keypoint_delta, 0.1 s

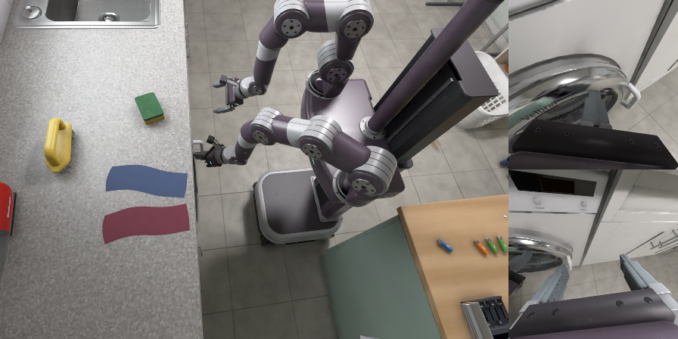R -46 937 738, -67 71 21, -7 -35 94, 94. L -119 1098 560, -77 58 25, 47 27 84, 0. Camera 1717, 10 90 42, 99 -11 0

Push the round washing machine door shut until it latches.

R500500500 L489502499497496500498496500
